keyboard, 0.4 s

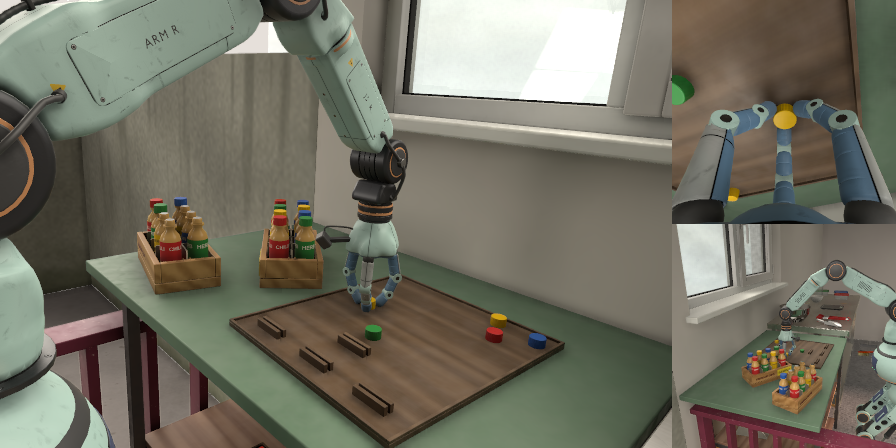R 78 359 836, 0 100 1, 22 -1 98, 23, tips 0 -18 148, 17 10 148, -18 10 147. Base. Camera 382, 1 26 97, 100 -6 0

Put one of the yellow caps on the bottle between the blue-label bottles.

> x18 thumb 0 10 -7 index -14 -8 -10 middle 15 -8 -9
